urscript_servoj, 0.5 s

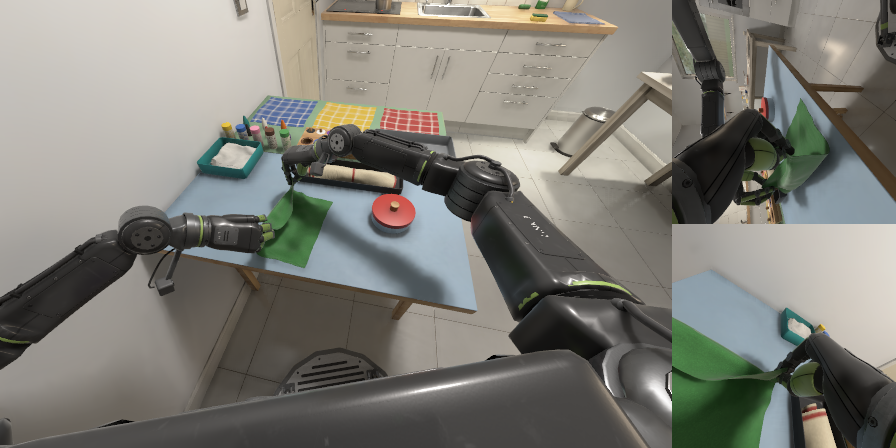R joints 76 18 -82 65 95 -37 -21, 618 47 69, 11 25 -96, 50 82 28, 0, tips 13 46 123, 22 51 126, 7 53 128, -12 47 121, -28 49 109. L joints 37 59 -46 123 86 -49 -78, 424 123 70, 62 -25 -75, 36 93 -1, 0, tips 9 -50 122, 21 -46 124, 2 -54 129, -12 -47 122, -28 -49 109. Torso joints 337. Base. Camera 97 -9 518, 60 -9 -79, -14 -99 0
servoj([1.3290, 0.3097, -1.4293, 1.1378, 1.6599, -0.6464, -0.3701]) # right
rq_move(255) # right
set_thumb([0.013, 0.046, 0.123]) # right
set_index([0.022, 0.051, 0.126]) # right
set_middle([0.007, 0.053, 0.128]) # right
set_ring([-0.012, 0.047, 0.121]) # right
set_little([-0.028, 0.049, 0.109]) # right
servoj([0.6518, 1.0227, -0.7978, 2.1531, 1.4982, -0.8564, -1.3691]) # left
rq_move(255) # left
set_thumb([0.009, -0.050, 0.122]) # left
set_index([0.021, -0.046, 0.124]) # left
set_middle([0.002, -0.054, 0.129]) # left
set_ring([-0.012, -0.047, 0.122]) # left
set_little([-0.028, -0.049, 0.109]) # left
set_torso([0.337])
set_base([0.000, 0.000, 0.0000])

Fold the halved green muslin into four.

servoj([1.2555, 0.4341, -1.3822, 1.2427, 1.7611, -0.5925, -0.5017]) # right
set_thumb([0.020, 0.080, 0.102]) # right
set_index([0.018, 0.027, 0.114]) # right
set_middle([0.005, 0.037, 0.119]) # right
set_little([-0.028, 0.050, 0.109]) # right
servoj([0.6851, 0.9509, -0.8598, 2.2109, 1.3081, -0.9190, -1.2402]) # left
set_thumb([0.020, -0.081, 0.103]) # left
set_index([0.018, -0.027, 0.114]) # left
set_middle([0.006, -0.036, 0.118]) # left
set_ring([-0.012, -0.048, 0.122]) # left
set_little([-0.027, -0.049, 0.109]) # left
set_base([0.000, 0.000, 0.0001])
